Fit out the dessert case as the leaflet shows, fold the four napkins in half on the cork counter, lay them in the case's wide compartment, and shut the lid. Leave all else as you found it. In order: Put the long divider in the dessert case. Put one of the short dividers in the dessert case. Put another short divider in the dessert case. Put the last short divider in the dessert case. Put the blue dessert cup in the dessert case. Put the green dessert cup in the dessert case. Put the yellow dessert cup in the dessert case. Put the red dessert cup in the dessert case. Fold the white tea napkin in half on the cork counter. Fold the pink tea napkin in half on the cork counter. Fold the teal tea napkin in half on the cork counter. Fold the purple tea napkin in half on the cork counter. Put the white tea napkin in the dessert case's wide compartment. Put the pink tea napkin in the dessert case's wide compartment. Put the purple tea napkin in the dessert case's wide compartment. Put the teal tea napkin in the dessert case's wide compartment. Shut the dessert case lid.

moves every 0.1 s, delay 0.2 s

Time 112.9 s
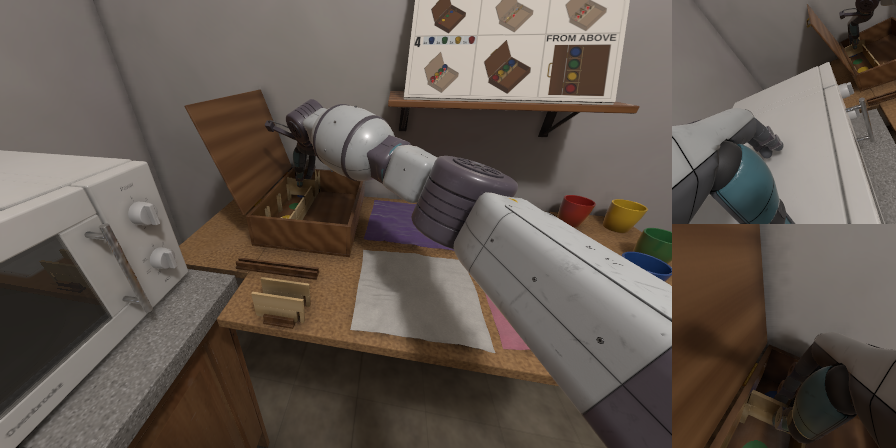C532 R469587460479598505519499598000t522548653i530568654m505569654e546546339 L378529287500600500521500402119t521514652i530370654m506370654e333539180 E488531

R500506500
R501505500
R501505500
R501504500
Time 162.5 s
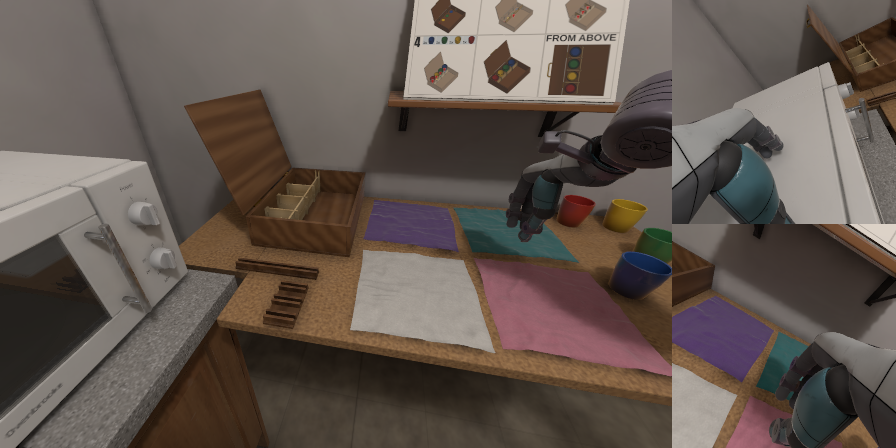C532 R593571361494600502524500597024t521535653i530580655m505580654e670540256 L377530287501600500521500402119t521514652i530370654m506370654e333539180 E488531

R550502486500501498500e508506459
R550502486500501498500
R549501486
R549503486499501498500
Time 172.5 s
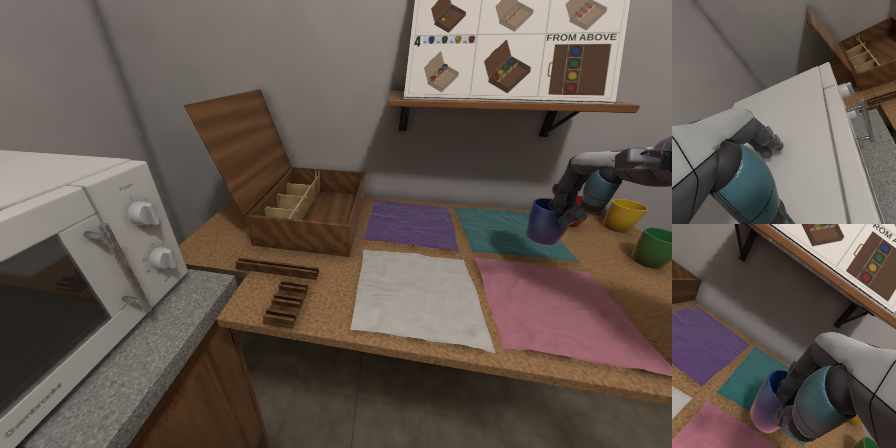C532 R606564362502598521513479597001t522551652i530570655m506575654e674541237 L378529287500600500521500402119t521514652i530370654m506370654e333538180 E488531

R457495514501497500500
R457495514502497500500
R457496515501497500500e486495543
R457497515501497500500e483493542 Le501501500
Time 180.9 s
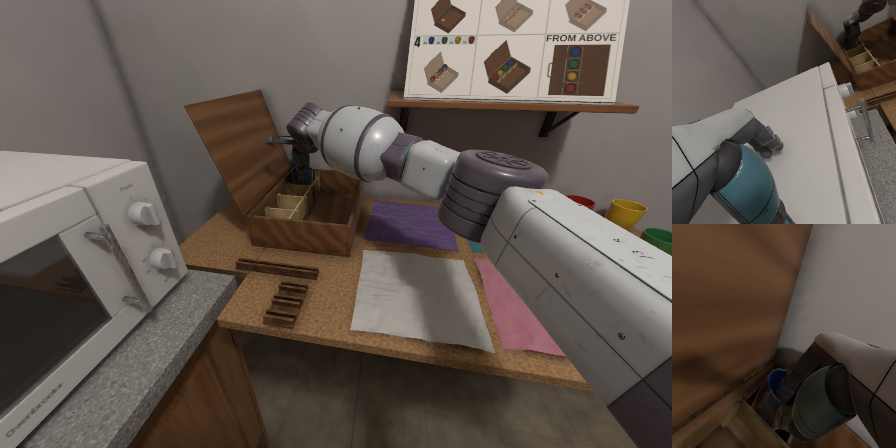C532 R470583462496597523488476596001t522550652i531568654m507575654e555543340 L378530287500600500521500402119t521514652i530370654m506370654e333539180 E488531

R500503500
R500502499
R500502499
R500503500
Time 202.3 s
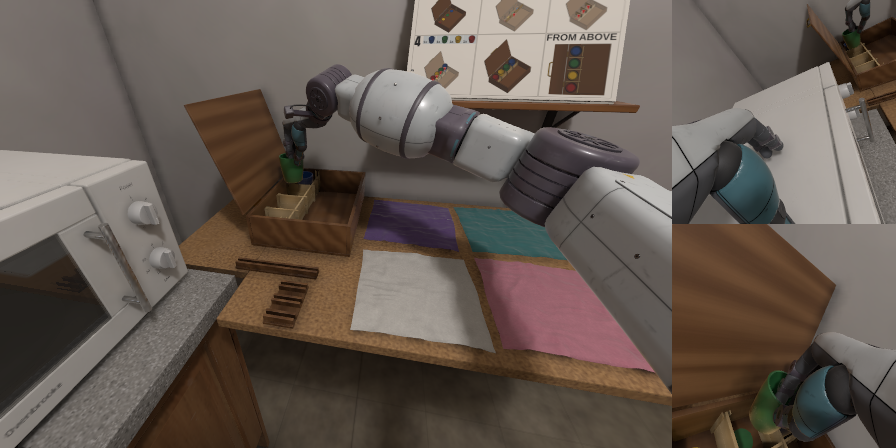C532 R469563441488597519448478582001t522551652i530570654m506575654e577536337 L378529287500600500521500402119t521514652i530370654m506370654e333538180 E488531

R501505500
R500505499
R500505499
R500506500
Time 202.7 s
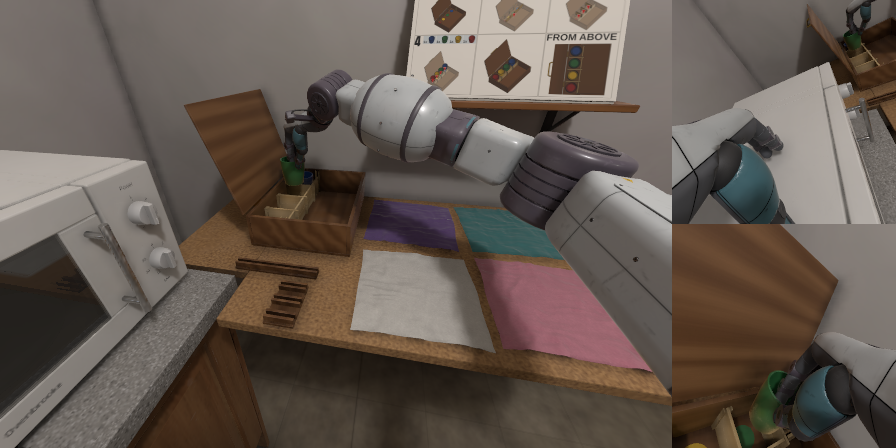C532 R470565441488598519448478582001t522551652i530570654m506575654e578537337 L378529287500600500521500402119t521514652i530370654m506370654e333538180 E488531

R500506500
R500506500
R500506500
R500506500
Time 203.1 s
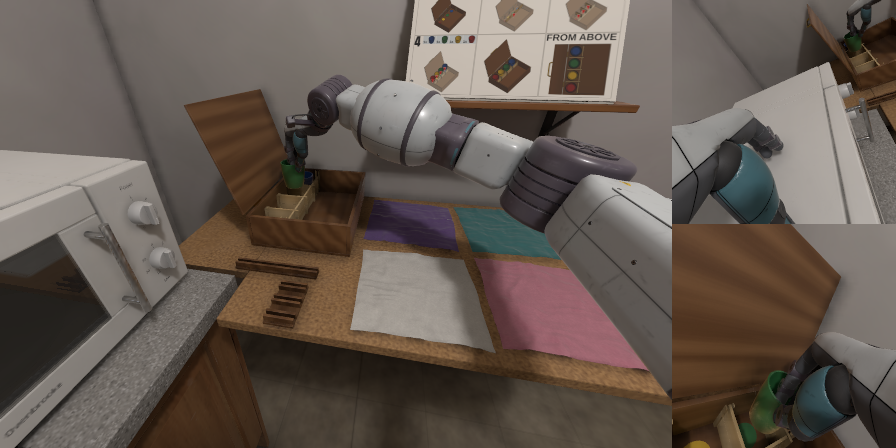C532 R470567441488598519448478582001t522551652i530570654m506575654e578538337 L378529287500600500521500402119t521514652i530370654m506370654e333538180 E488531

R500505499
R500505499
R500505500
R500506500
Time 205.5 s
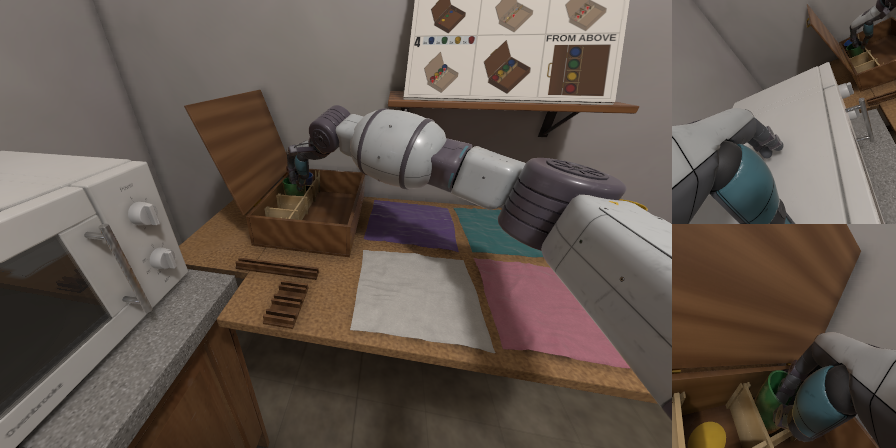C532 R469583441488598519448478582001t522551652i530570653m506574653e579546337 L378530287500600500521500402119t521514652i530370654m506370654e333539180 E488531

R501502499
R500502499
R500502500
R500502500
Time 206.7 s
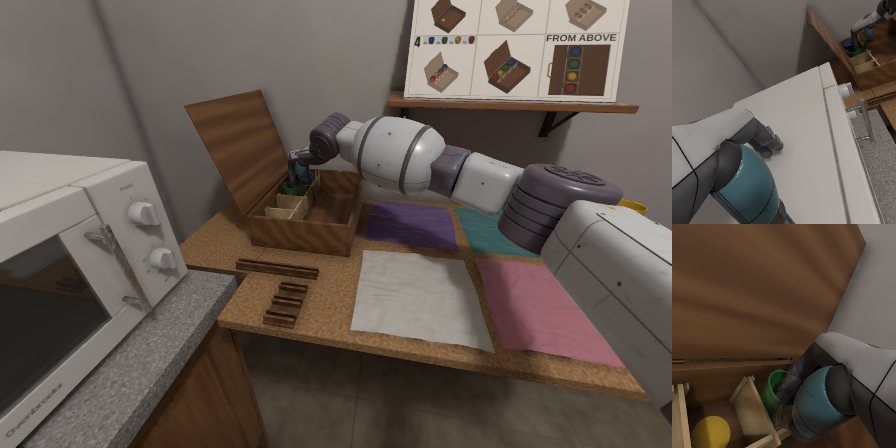C532 R470586441488598519448478582001t522551652i530570653m506574653e579548337 L378530287500600500521500402119t521514652i530370654m506370654e333539180 E488531

R500500500
hold
hold
hold
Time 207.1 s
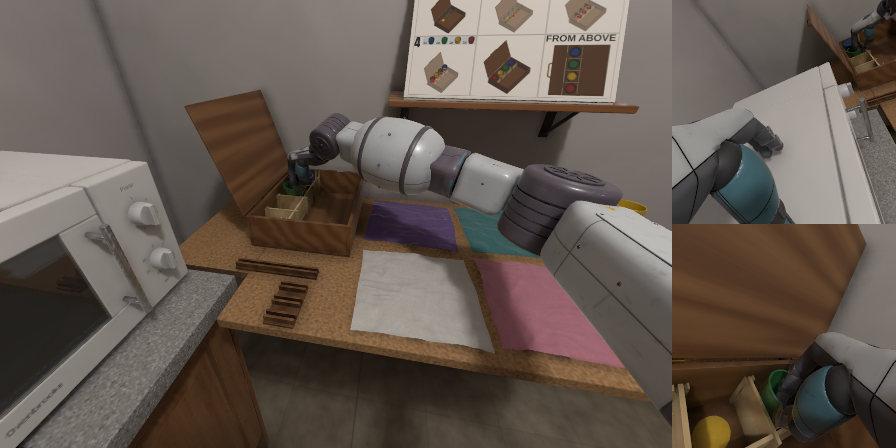C532 R470587441488597519448478582000t522551652i530570653m506574653e579548337 L378530287500600500521500402119t521514652i530370654m506370654e333539180 E488531

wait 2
Rt501510497i500492497m500496498
Rt500502500i500499500m500499500
Rt500499500i500501500m500501500
hold
Rt500499499i500500499m500501499
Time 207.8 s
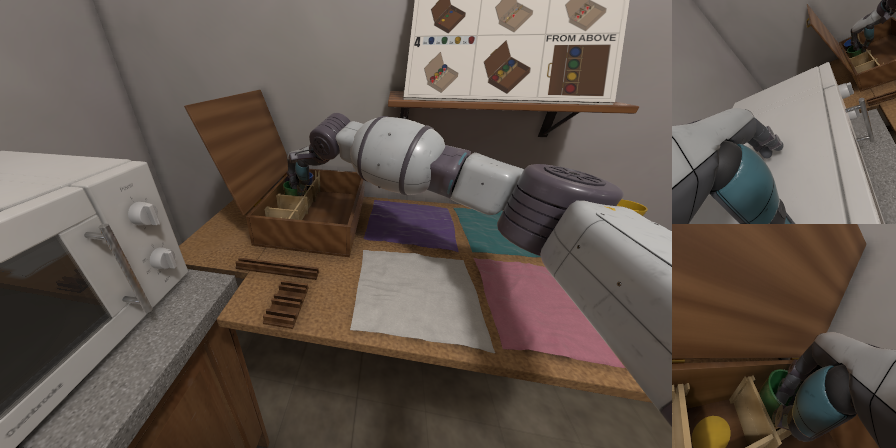C532 R470587441488597519448478582003t522550653i530571654m506575653e579548337 L378530287500600500521500402119t521514652i530370654m506370654e333539180 E488531

Ri500501500m500501500
Rt500497500i500503500m500503500
hold
Rt500498500m500502500
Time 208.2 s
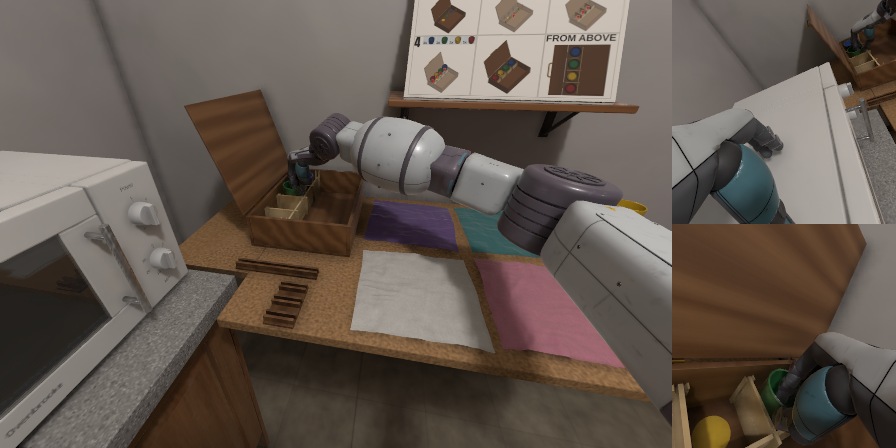C532 R470587441488597519448478582005t522549652i530572654m506576653e579548337 L378530287500600500521500402119t521514652i530370654m506370654e333539180 E488531

Ri500499500
Ri500498500m500499500
Rm500498500
hold
Ri500499500
Rm500499500
hold
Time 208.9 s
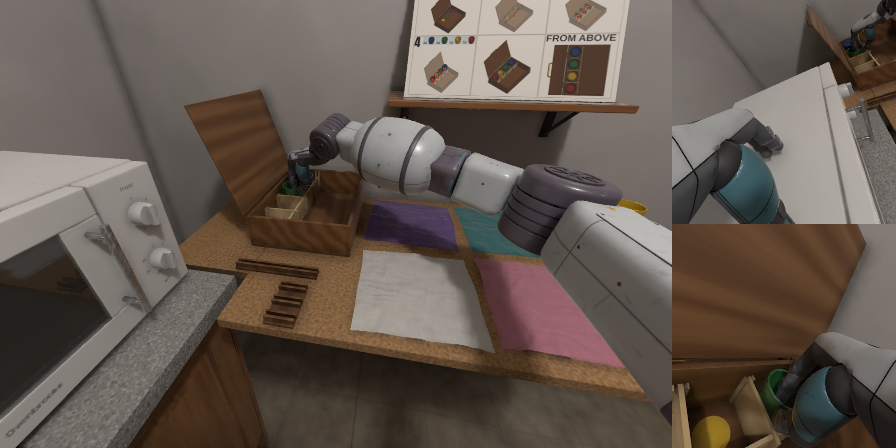C532 R470587441488597519448478582008t522547652i530573654m506577653e579548337 L378530287500600500521500402119t521514652i530370654m506370654e333539180 E488531

R500498500m500499500
R500496500m500499499
R500494500
R500494500
R500494500
R500494500t500498501i500501500m500501501
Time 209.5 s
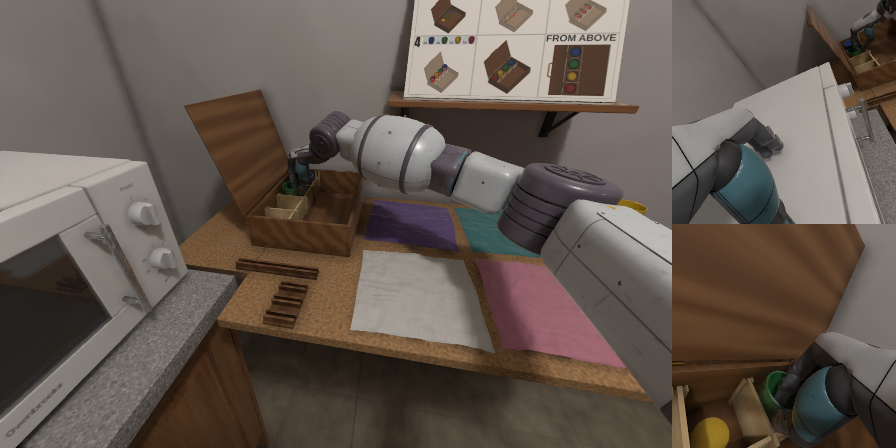C532 R470585441488597519448478582008t522547652i530573654m506576653e579547337 L378530287500600500521500402119t521514652i530370654m506370654e333539180 E488531

R500494500t500495501i500502500
R500493500t500494501i500503501
R500493500m500499501
R500493500t499497500
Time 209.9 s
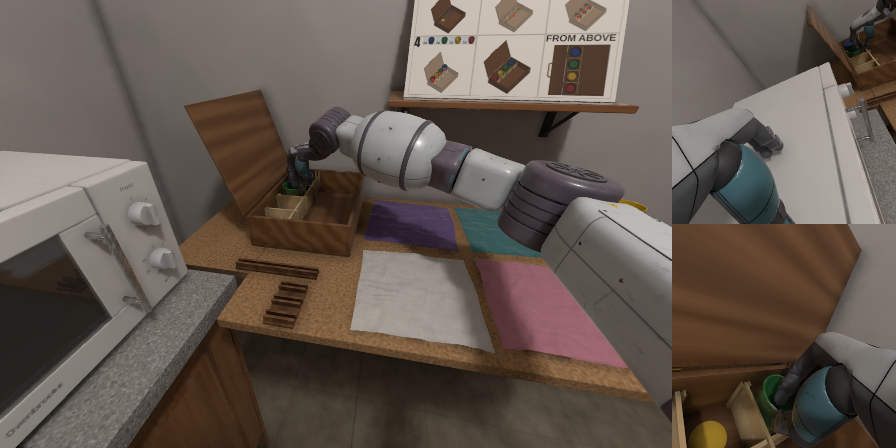C532 R470583441488597519448478582009t522545652i530573654m506577653e579546337 L378530287500600500521500402119t521514652i530370654m506370654e333539180 E488531

R500494500
R500494500
R500495500
R500495500
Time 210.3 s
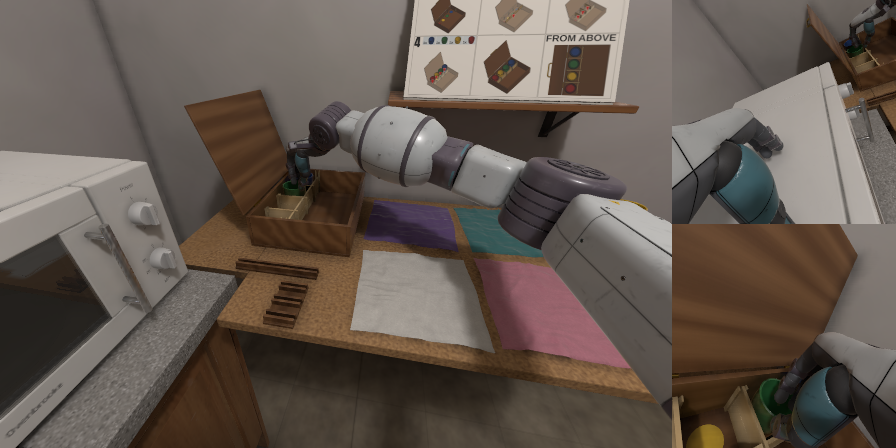C532 R470580441488597519448478582016t521540653i530576655m506576654e579545337 L378530287500600500521500402119t521514652i530370654m506370654e333539180 E488531

R500497500
R500498500
hold
hold
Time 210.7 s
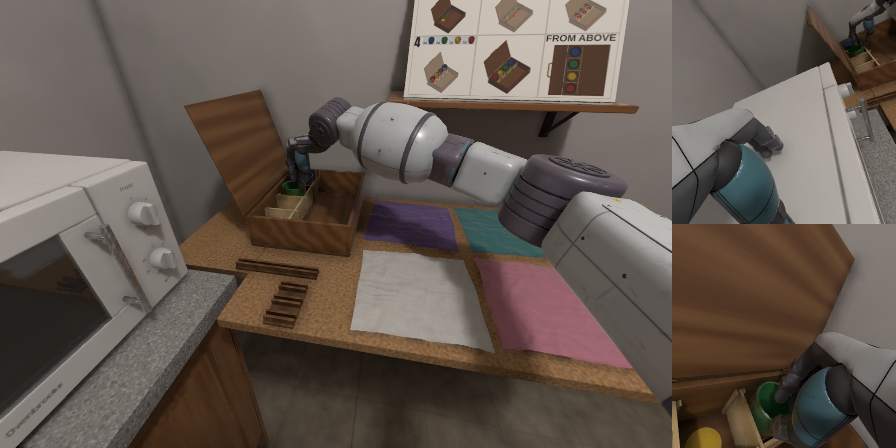C532 R470578441488597519448478582016t521540653i530576655m506576654e579544337 L378530287500600500521500402119t521514652i530370654m506370654e333539180 E488531

R503497495499501499500t500497500i500504500m500503500
R506492488499502499500t500496500m500504500
R510485479498503499500e519488495
R514480471497505499500
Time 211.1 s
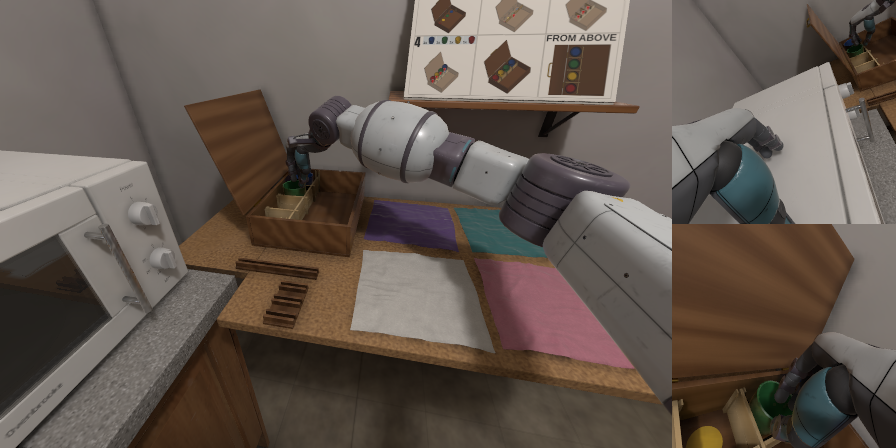C532 R470578441488598518448478583017t521539653i530576655m506577654e579544337 L378530287500600500521500402119t521514652i530370654m506370654e333539180 E488531

R517475466496506498500
R519476464496506498500
R522479465496506498500e526484491
R526485466495506498500
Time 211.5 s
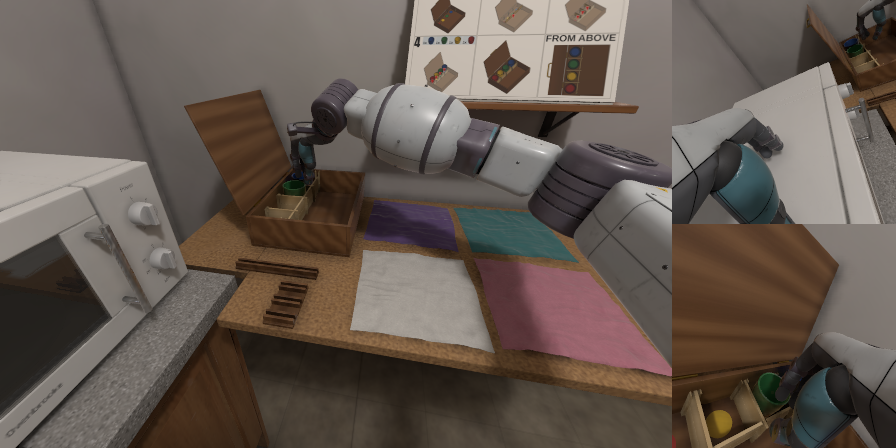C532 R475571430491598516453482586024t521536653i530580655m506580654e588539335 L377530287500600500521500402119t521514652i530370654m506370654e333539180 E488531

R531491469495506498500
R536496471495507498500
R539499472495507498500e532494485
R540499473495507498500
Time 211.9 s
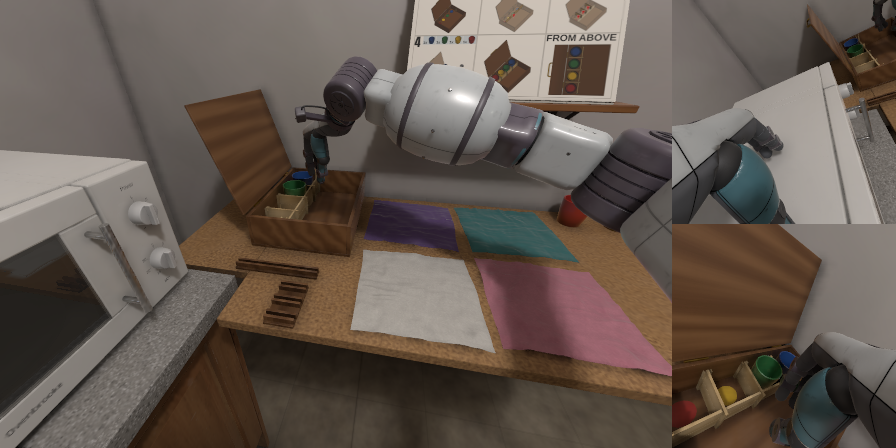C532 R488564415495599511462488592024t521536653i530580655m506580654e600534331 L378529287501600500521500402119t521514652i530370654m506370654e333539180 E488531

R540499473495507498500
R540501473495507498500
R539500473495507499500
R540500473496507499500e531495479
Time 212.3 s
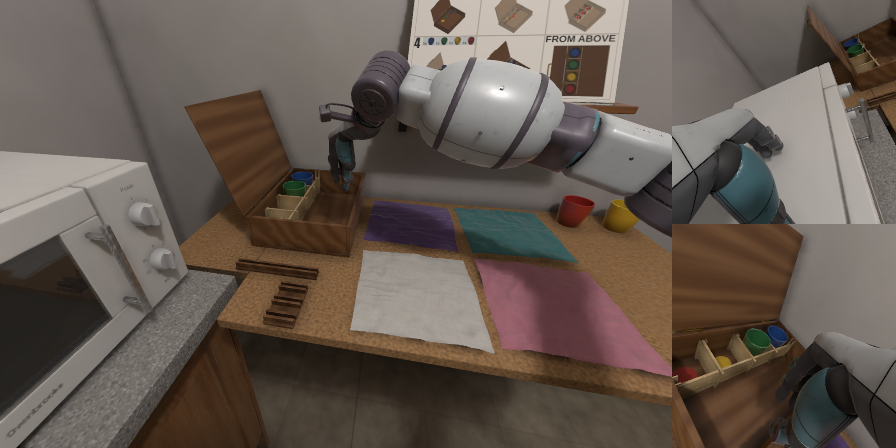C532 R502564405497600507470493595024t521536653i530580655m506580654e613534324 L377530287500600500521500402119t521514652i530370654m506370654e333539180 E488531

R541500475496507498500
R543500478497507498500
R544500482497507499500
R546501486498507500500
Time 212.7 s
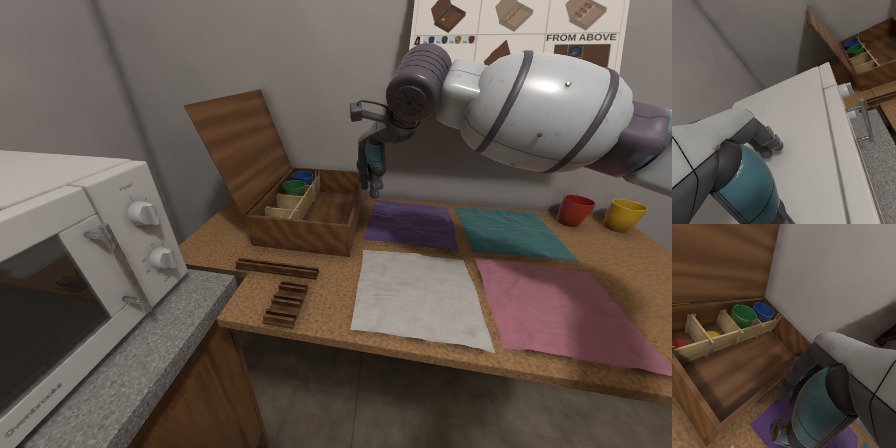C532 R521563393500600502481498598024t521536653i530580655m506580654e627532316 L378529287501600500521500402119t521514652i530370654m506370654e333539180 E488531

R547501489499507500500e530502472
R548501490499507499500e529500471
R547501489499506499500
R547501489500506500500
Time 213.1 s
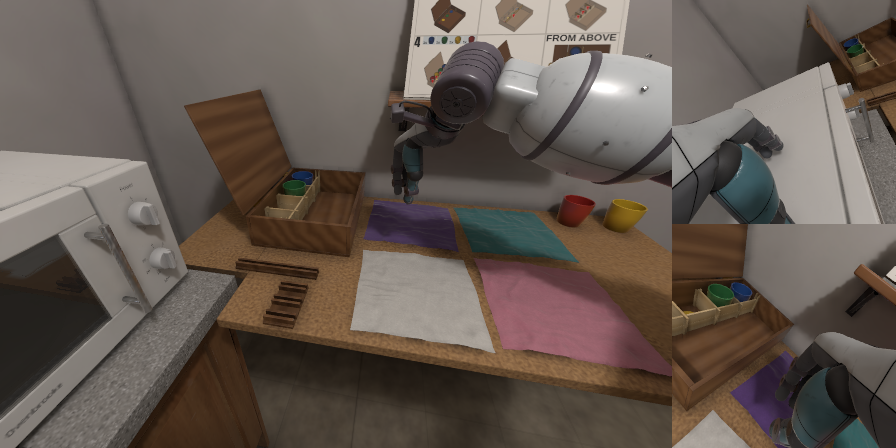C532 R540564387500600500491500600024t521536653i530580655m506580654e639534305 L377530287501600500521500402119t521514652i530370654m506370654e333539180 E488531

R547501490500506500500
R548501490500507500500
R547502490499507499500
R547501489499506499500
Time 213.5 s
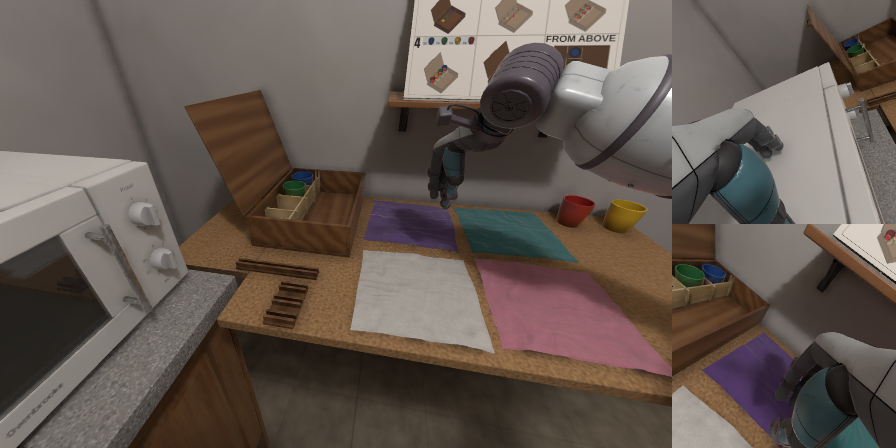C532 R559564383500600500499500600024t521536653i530580655m506580654e651536292 L377530287501600500521500402119t521514652i530370654m506370654e333539180 E488531

R547501490499506499500
R547501490500507500500
R547501489500507500500
R547501489500506500500
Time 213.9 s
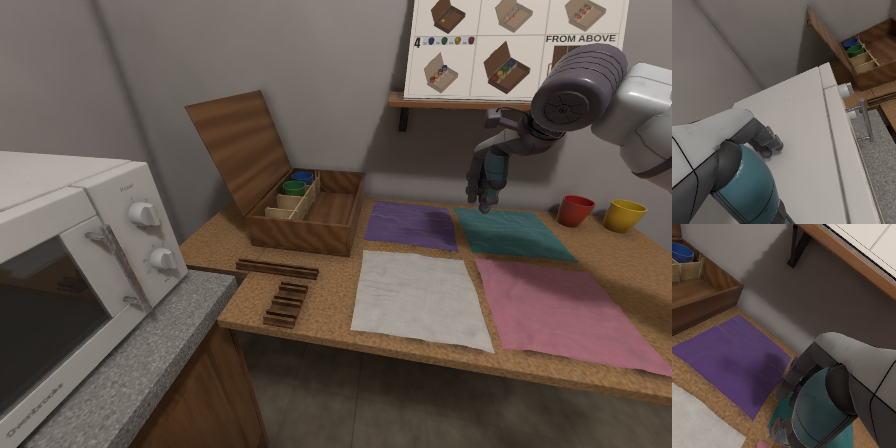C532 R579565379500600500509500600024t521536653i530580655m506580654e659538279 L377530287501600500521500402119t521514652i530370654m506370654e333539180 E488531

R547501489500506500500
R547501490500507500500
R547501490500507499500
R547501490500506499500
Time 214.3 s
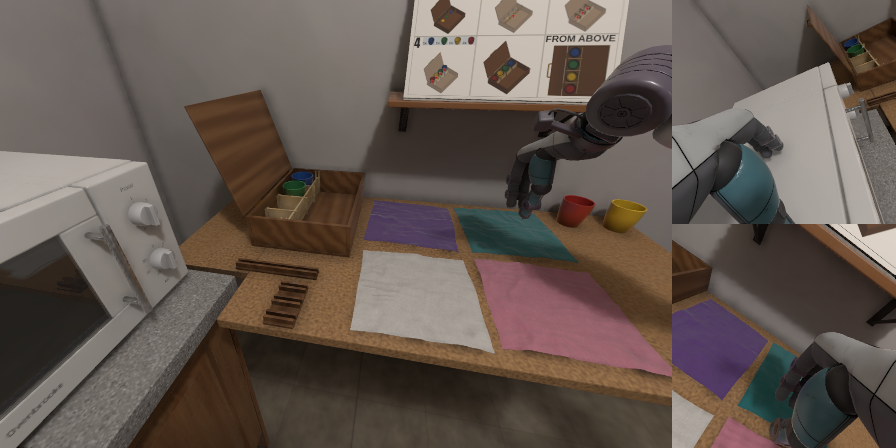C532 R595565375500600500517500599024t521536653i530580655m506580654e666540265 L377530287501600500521500402119t521514652i530370654m506370654e333539180 E488531

R547501489500506500500
R547501489500507500500
R547501491499506500500e507503475
R547501495500506499500e505505480
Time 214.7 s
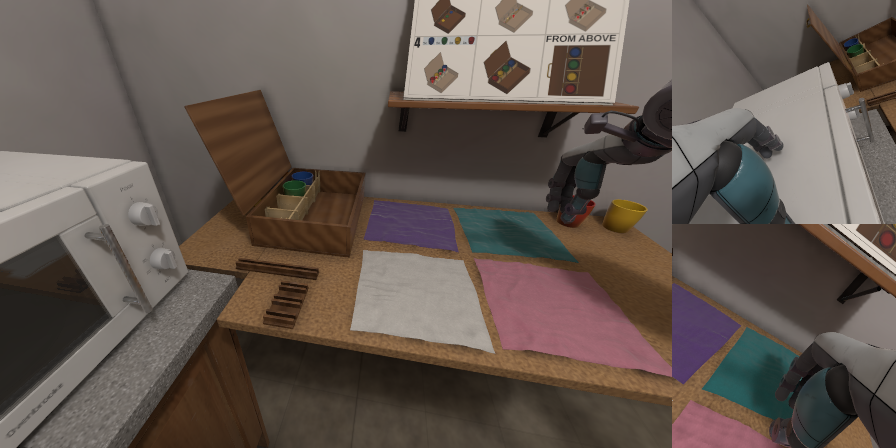C532 R617566370500600500527500596024t521536653i530580655m506580654e671540251 L377530287501600500521500402119t521514652i530370654m506370654e333539180 E488531

R546501502500505499500e504504486
R546502509e503502492
R545503514500502500500
R545504516500502500500
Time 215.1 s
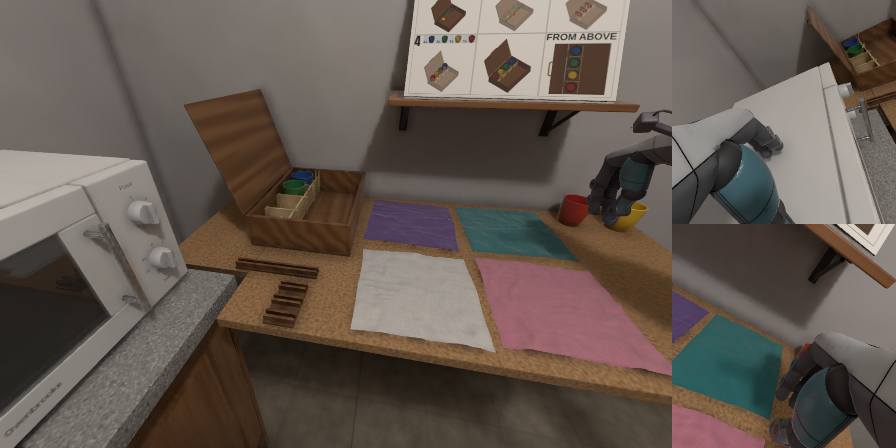C532 R637565369500600500534500594024t521536653i530580655m506580654e673541242 L378529287500600500521500402119t521514652i530370654m506370654e333539180 E488531

R545503517500502500500
R545503517500502499500
R545503517501502499500
R545502517501502499500
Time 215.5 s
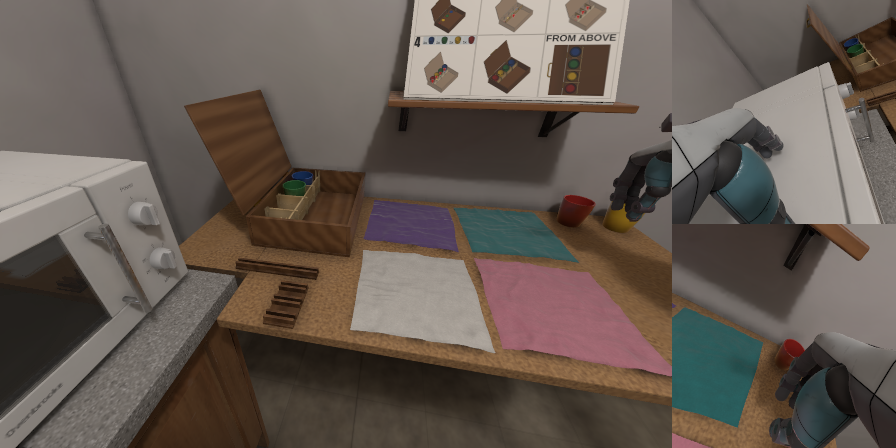C532 R655567376499600499536501593024t521536653i530580655m506580654e673541243 L378530287500600500521500402119t521514652i530370654m506370654e333539180 E488531

R545502517
R545503517500502500500
R545503517
R545503517501502499500
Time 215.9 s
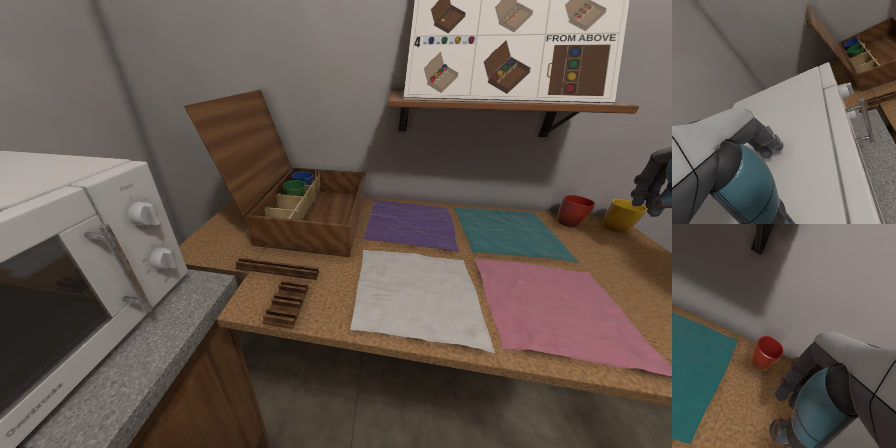C532 R671568382500600499538501592024t521536653i530580655m506580654e672541247 L378529287500600500521500402119t521514652i530370654m506370654e333539180 E488531

R542504519501502499500
R539506522501502499500
R531509528
R524512534
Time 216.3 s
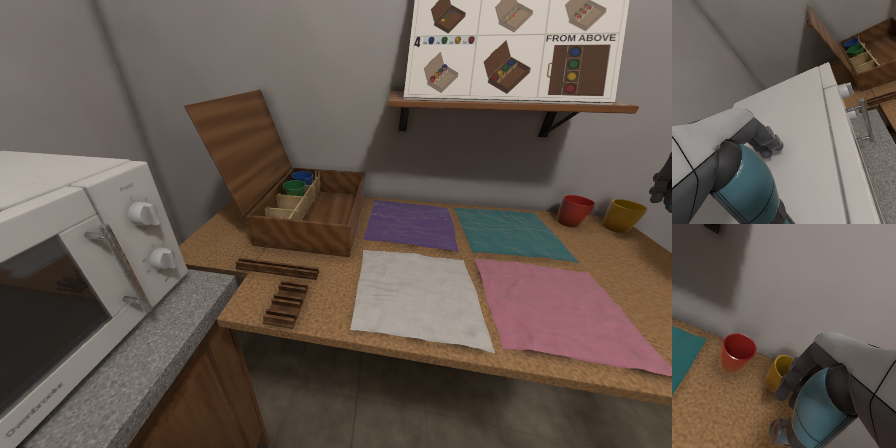C532 R692570390499600499541501591024t521536653i530580655m506580654e670540254 L378529287500600500521500402119t521514652i530370654m506370654e333539180 E488531

R516514539
R511515539
R507512531
R504508521
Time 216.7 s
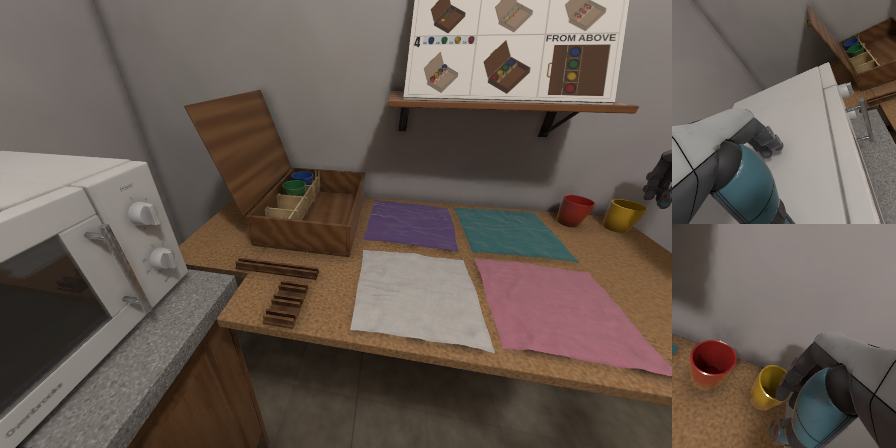C532 R701574402499600499541501591024t521536653i530580655m506580654e664541269 L378529287500600500521500402119t521514652i530370654m506370654e333539180 E488531

R502503510
Re498491502
Re500491498
R499500501e501491498 Le501500500
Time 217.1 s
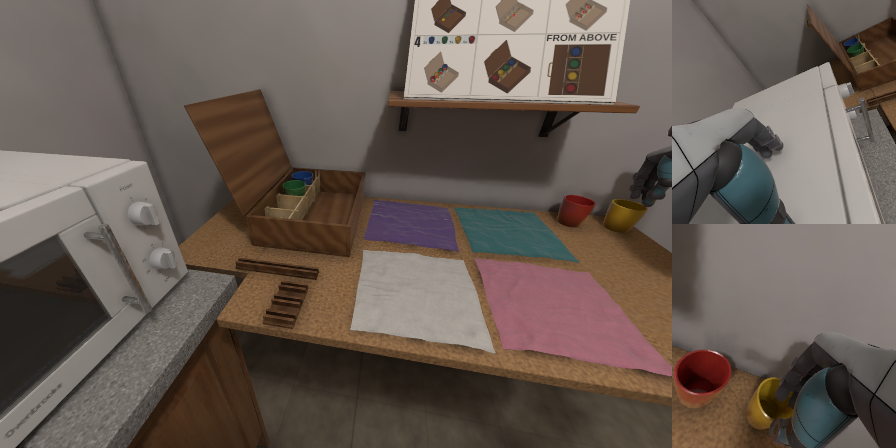C532 R703577411500600499541501591024t521536653i530580655m506580654e659541280 L378530287500600500521500402119t521514652i530370654m506370654e333539180 E488531

hold
hold
hold
hold
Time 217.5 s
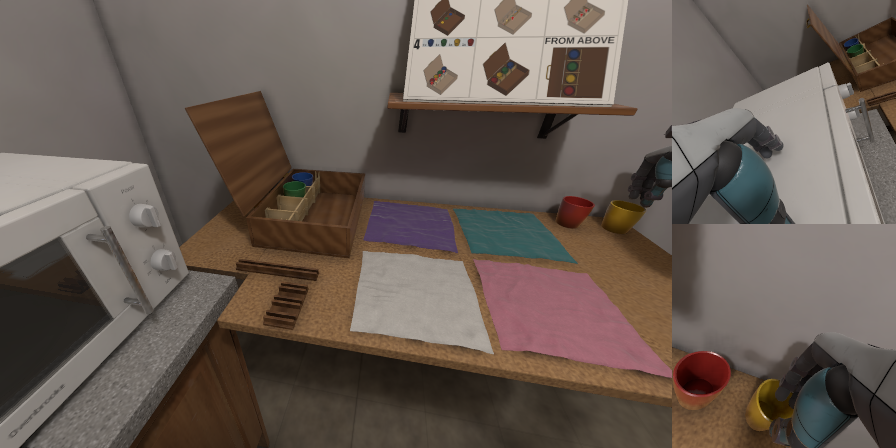C532 R703578412500600500541500591024t521536653i530580655m506580654e659540280 L377530288500600500521500402119t521514652i530370654m506370654e333540180 E488531

R500501500
R500503499
R499504499
R499505499
R499506500
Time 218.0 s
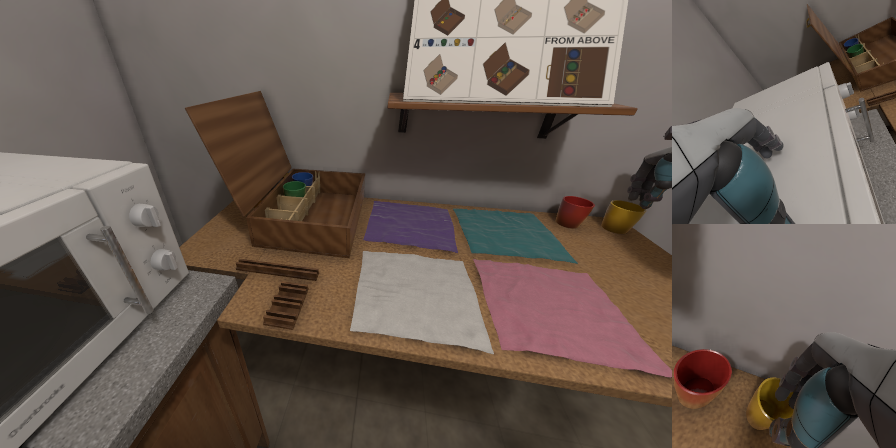C532 R703579412500600500542500591024t521536653i530580655m506580654e659540280 L377531288500600500521500402119t521514652i530370654m506370654e333540180 E488531

R499506499500501500500
R499506499
R499506499
R500506500
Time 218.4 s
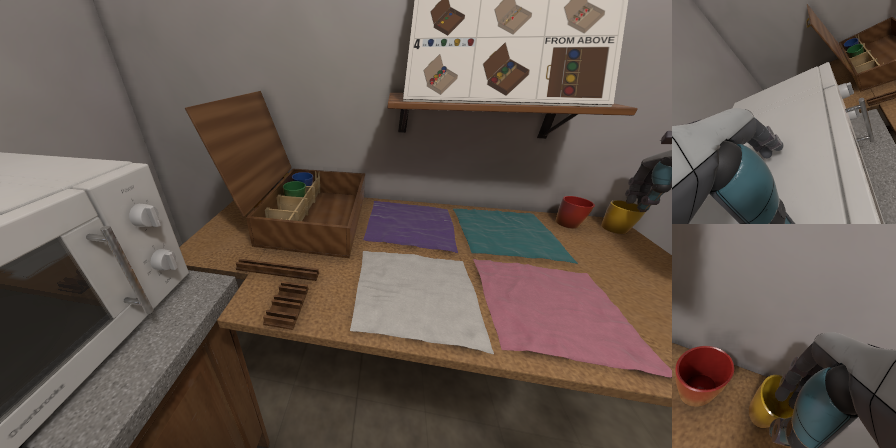C532 R702581411500600500542500591024t521536653i530580655m506580654e660541279 L377531288500600500521500402119t521514652i530370654m506370654e333540180 E488531

R500506500
R500506500
R499506500
R499506500
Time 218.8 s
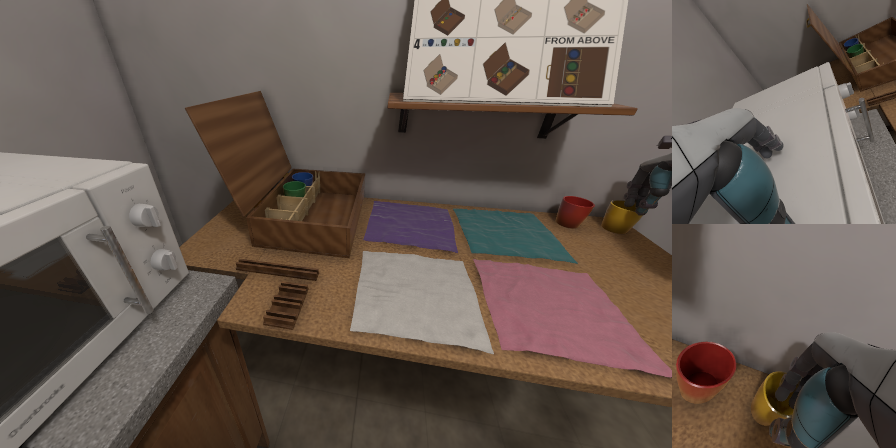C532 R702584411500600500542500591024t521536653i530580655m506580654e660541278 L377531288500600500521500402119t521514652i530370654m506370654e333540180 E488531

R500506500
R500506500
R500506500
R500506500
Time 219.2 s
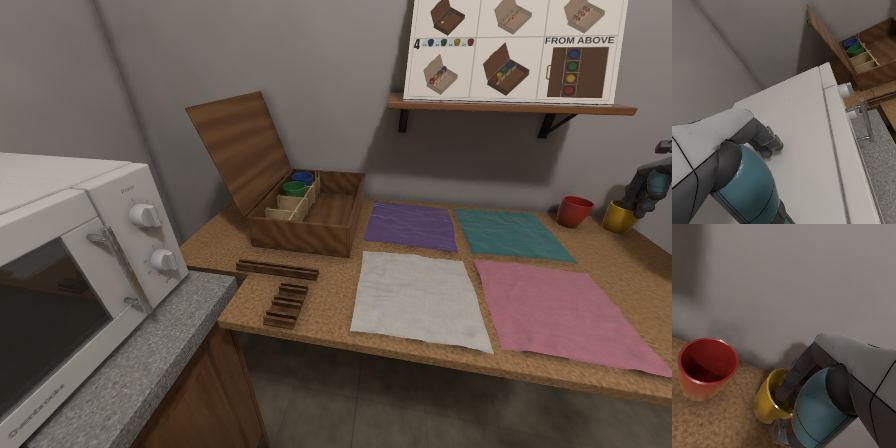C532 R702586411500600500542500591024t521536653i530580655m506580654e660542278 L377531288500600500521500402119t521514652i530370654m506370654e333540180 E488531

R500506500
R500505500
R500504500
hold
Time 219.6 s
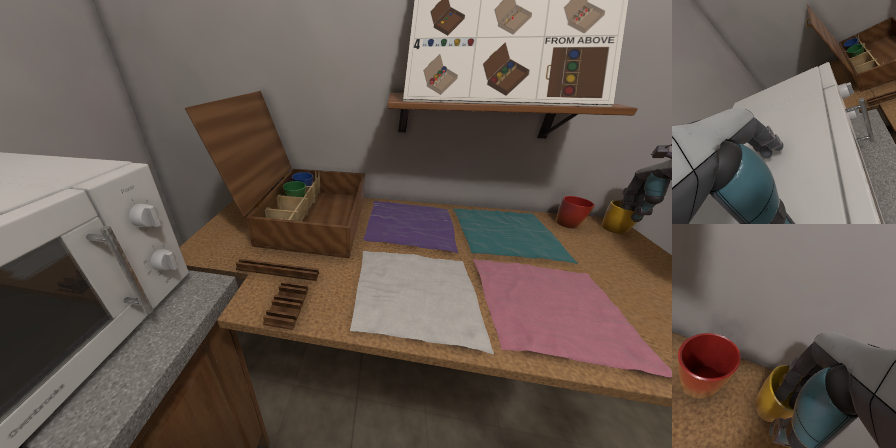C532 R702589411500600500542500591024t521536653i530580655m506580654e660543277 L377531288500600500521500402119t521514652i530370654m506370654e333540180 E488531

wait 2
Rt500503500i500497500m500497500
Rt500505500i500494500m500495500
Rt500505500
Rt500504500i500494500m500501500
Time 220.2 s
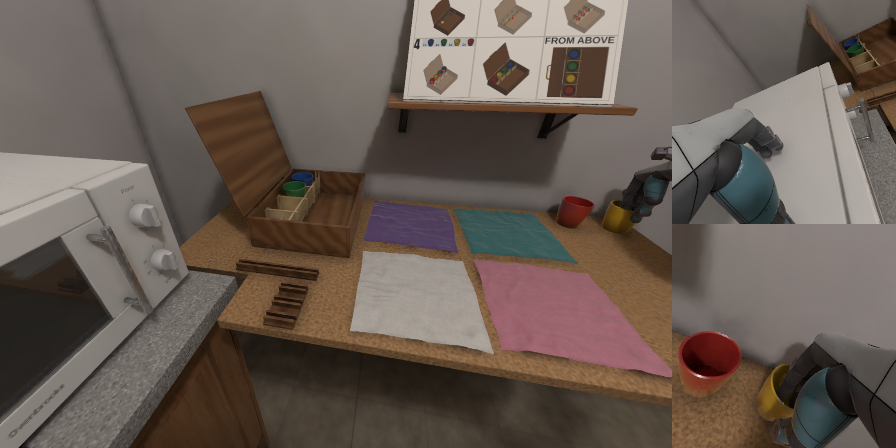C532 R702590411500600500542500591023t521536653i530579655m506580654e660543277 L377531288500600500521500402119t521514652i530370654m506370654e333540180 E488531

Rt500504500i500494500
Rt500504500i500499500
Rt500504500
Rt500504500
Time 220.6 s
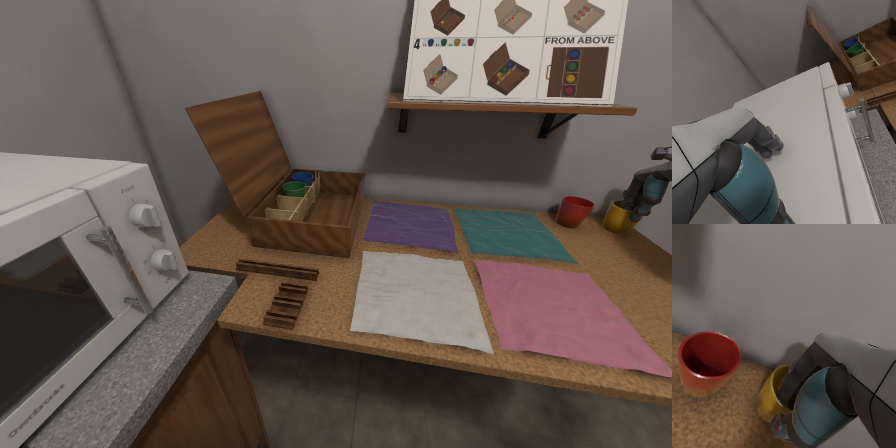C532 R702590411500600500542500591013t521542653i530572655m506578655e660543277 L377531288500600500521500402119t521514652i530370654m506370654e333540180 E488531

Rt500504500
Rt500504500
Rt500504500
Rt500504500
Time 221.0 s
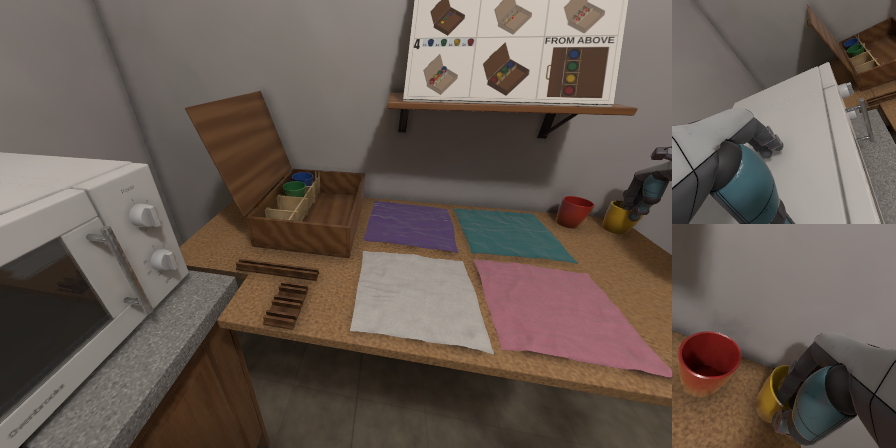C532 R702590411500600500542500591009t521546653i530573655m506579655e660543277 L377531288500600500521500402119t521514652i530370654m506370654e333540180 E488531

Rt500504498i500494498m500498499
Rt501508497i499490497m500496499
Rt501510495i499488496m500495498
Rt502513495
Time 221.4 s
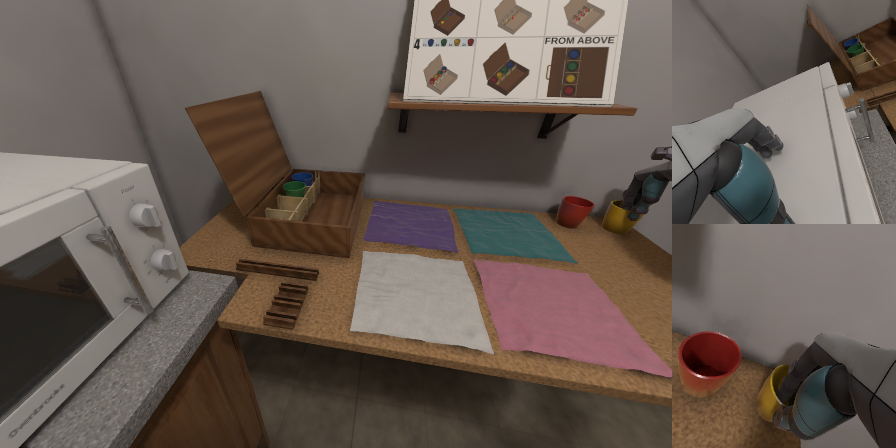C532 R702590411500600500542500591006t521550653i530574655m506579654e660543277 L377531288500600500521500402119t521514652i530370654m506370654e333540180 E488531

Rt502514495
hold
hold
hold
